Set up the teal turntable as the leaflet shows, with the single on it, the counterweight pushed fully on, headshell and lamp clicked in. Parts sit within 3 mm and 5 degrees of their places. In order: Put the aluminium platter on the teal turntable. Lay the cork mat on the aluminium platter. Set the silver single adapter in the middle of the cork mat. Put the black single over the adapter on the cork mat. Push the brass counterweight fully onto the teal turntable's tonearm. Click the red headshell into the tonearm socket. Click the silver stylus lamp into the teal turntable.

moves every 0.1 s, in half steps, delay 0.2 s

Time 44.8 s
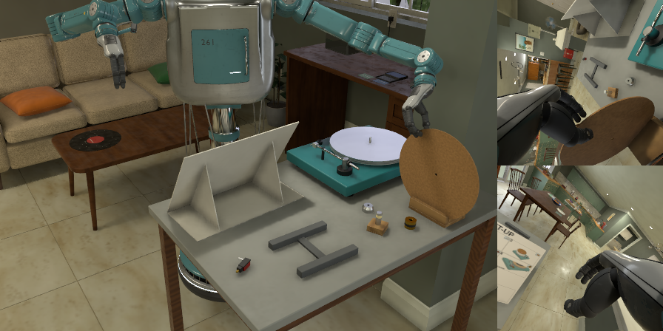C528 R410621600505598483530483406044t515517624i521577625m504577625e348598677 L635661597530585457583499555024t515472625i521433625m504434625e605614689

hold
Lt500493500i500505500m500505500
hold
Lt500493500i500506500m500505500
Lt500494500i500506500m500505500
Lt500494500i500506500m500505500
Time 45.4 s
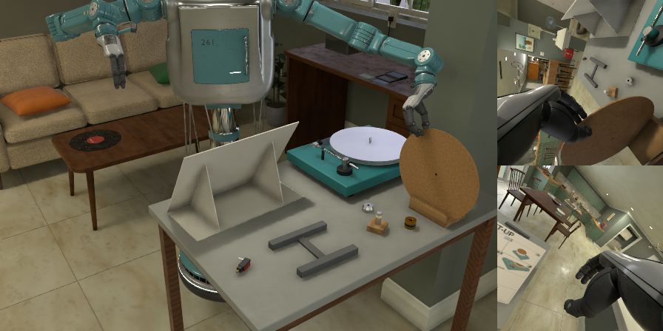C528 R410621600505598483530483406044t515517624i521577625m504577625e348598677 L635661598530585457583499556013t515466625i521438626m504438625e605614689

Lt500494500i500506500m500505500
Lt500494500i500506500m500505500
Li500506499m500505500
Lt500497499i500503499m500501500
Lt501490496i500506498m500501499
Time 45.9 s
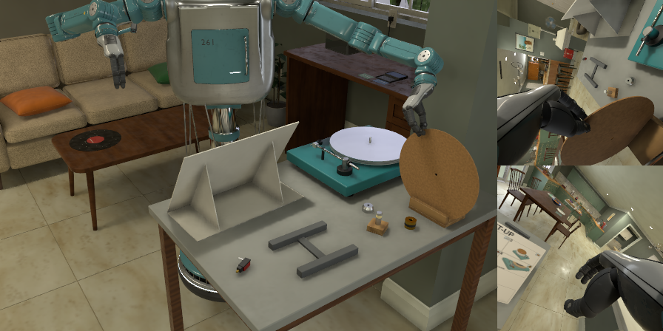C528 R410621600505598483530482406044t515517624i521577625m504577625e348598677 L635661598530585457583499556000t515461626i521446626m504445626e605614689

Lt502483493i499510496m500503497
Lt502479491i499513494m500506496
Lt502481492m500506497
hold
L500496500
L500490500
L500478500
